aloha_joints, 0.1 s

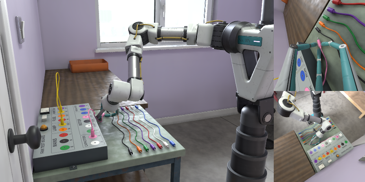R joints 100 38 -133 109 61 -98 -20, 569 -398 14, 10 -76 -64, -9 63 -77, 19, tips 0 -17 199, 15 6 199, -14 6 199. Torso joints 311. Base. Camera 767 720 474, -31 -91 -29, -95 32 -1
[1.742, 0.664, -2.321, 1.901, 1.064, -1.718, -0.345, 0.11, 0.000, -0.017, 0.199, 0.015, 0.006, 0.199, -0.014, 0.006, 0.199, 0.311, 0.000, 0.000, 0.000]

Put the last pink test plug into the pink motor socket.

[1.740, 0.665, -2.322, 1.900, 1.062, -1.714, -0.346, 0.00, 0.000, -0.020, 0.199, -0.008, -0.005, 0.189, 0.009, -0.005, 0.189, 0.311, 0.000, 0.000, 0.000]
